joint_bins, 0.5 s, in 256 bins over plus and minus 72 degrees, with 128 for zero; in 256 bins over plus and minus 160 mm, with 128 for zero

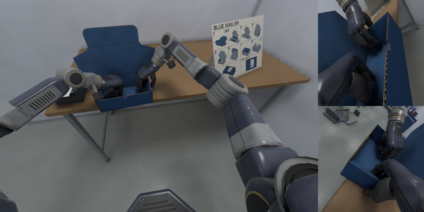R joints 7 87 -66 33 104 -89 -72, 610 -23 829, 0 1 -100, -13 99 1, 21, tips 15 32 123, 21 68 125, 4 69 125, -12 68 121, -28 66 109. L joints 45 84 -85 83 94 -46 -24, 602 118 815, 23 -8 -97, -55 81 -20, 0, tips 21 -44 81, 17 -51 125, 6 -44 74, -10 -40 66, -22 -38 60. Torso joints 381. Base. Head -8 48. Camera 109 -10 1241, 67 -10 -74, -14 -99 0

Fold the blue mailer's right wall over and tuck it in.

128 128 128 128 128 128 128 13 129 131 126 128 125 127 128 126 128 128 128 128 128 128 128 128 128 128 128 128 128 128 0 128 128 128 128 128 128 128 128 128 128 128 128 128 128 128 128 128 128 128 128 128
